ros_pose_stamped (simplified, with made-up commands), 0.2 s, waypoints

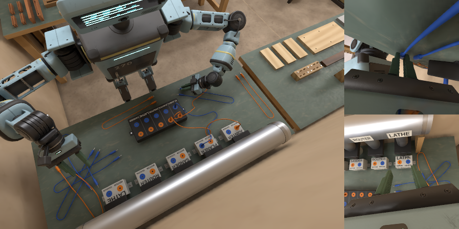R 529 -355 290, 61 10 -78, 16 -99 0, 46. L 262 234 20, -43 -66 -61, 84 -55 0, 10. Base. Camera 725 -94 935, -34 19 -92, 45 89 2
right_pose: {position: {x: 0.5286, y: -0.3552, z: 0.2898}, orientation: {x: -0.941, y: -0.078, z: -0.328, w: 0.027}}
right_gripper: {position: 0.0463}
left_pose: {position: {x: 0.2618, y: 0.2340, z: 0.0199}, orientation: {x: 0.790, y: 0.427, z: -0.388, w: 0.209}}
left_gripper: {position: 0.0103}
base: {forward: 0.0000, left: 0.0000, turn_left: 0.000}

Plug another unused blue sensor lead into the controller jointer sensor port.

right_pose: {position: {x: 0.5284, y: -0.3553, z: 0.2901}, orientation: {x: -0.941, y: -0.078, z: -0.328, w: 0.027}}
left_pose: {position: {x: 0.2621, y: 0.2320, z: 0.0469}, orientation: {x: 0.793, y: 0.427, z: -0.382, w: 0.209}}
left_gripper: {position: 0.0000}
